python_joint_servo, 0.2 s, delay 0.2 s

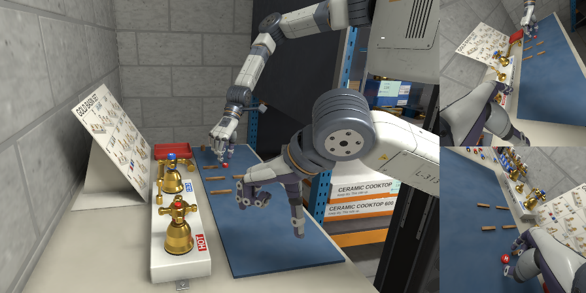R joints 73 62 -121 98 68 -10 3, 469 -284 43, 0 0 -100, 71 71 0, 21, tips 16 21 125, 15 72 125, 6 43 74, -10 40 66, -22 39 60. L joints 13 23 -10 104 52 -84 -41, 496 186 127, 0 0 -100, -50 87 0, 96, tips 15 13 123, 24 -106 124, 6 -106 125, -10 -40 66, -21 -39 60. Torso joints 901. Base. Camera 680 586 416, -20 -92 -35, -98 21 2
right.servo_j([1.275, 1.090, -2.109, 1.716, 1.193, -0.169, 0.054])
right.gripper.move(0.021)
right.move_thumb(0.016, 0.021, 0.125)
right.move_index(0.015, 0.072, 0.125)
right.move_middle(0.006, 0.043, 0.074)
right.move_ring(-0.010, 0.040, 0.066)
right.move_little(-0.022, 0.039, 0.060)
left.servo_j([0.234, 0.405, -0.174, 1.809, 0.903, -1.466, -0.714])
left.gripper.move(0.096)
left.move_thumb(0.015, 0.013, 0.123)
left.move_index(0.024, -0.106, 0.124)
left.move_middle(0.006, -0.106, 0.125)
left.move_ring(-0.010, -0.040, 0.066)
left.move_little(-0.021, -0.039, 0.060)
torso.move(0.901)
base.move(0.000, 0.000, 0.000)

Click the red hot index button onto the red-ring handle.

right.servo_j([1.235, 1.062, -2.107, 1.669, 1.188, -0.134, 0.054])
right.gripper.move(0.020)
right.move_thumb(0.015, 0.024, 0.125)
right.move_index(0.015, 0.070, 0.125)
right.move_middle(0.006, 0.043, 0.075)
right.move_little(-0.021, 0.039, 0.060)
left.move_thumb(0.015, 0.013, 0.122)
